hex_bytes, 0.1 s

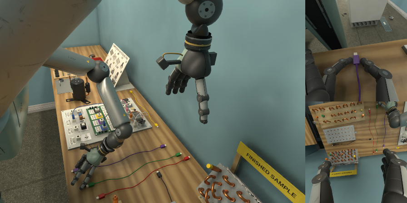R 109 286 467, 0 100 0, -38 0 93, 126, tips 0 -75 145, 23 74 147, 0 74 147, -23 74 147. L -314 790 645, -75 63 -20, -21 6 98, 17, tips 0 19 145, 23 -102 129, 0 -16 147, -23 -102 129. Base. Camera 807, 3 53 85, 100 -5 0

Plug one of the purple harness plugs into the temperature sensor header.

800800800800800800000800800800800800800800800800800800800800800800800800800FFF8007F17F380080080080081E7E7800800800800800800
